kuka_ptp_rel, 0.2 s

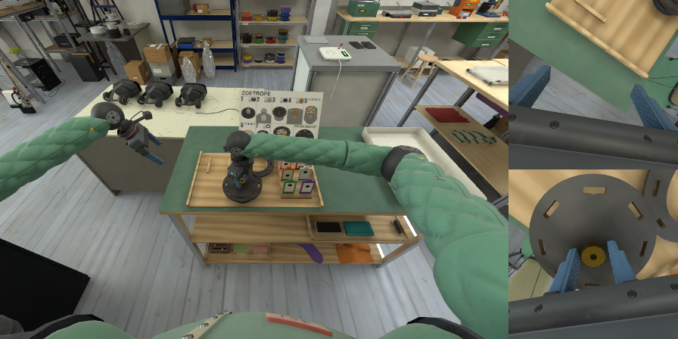R joints 65 24 -86 106 -115 90 24, 656 57 90, 0 -1 -100, 84 -55 0, 39. L joints 39 65 -43 109 -94 73 -36, 723 392 194, 16 -41 -90, -93 -37 0, 110. Torso joints 886. Base. Head 0 48. Camera 143 6 743, 66 0 -75, 1 -100 0

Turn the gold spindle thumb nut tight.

R: PTP_REL {A1 2.20, A2 0.08, A3 -2.50, A4 -0.14, A5 1.88, A6 -2.09, A7 -21.81}
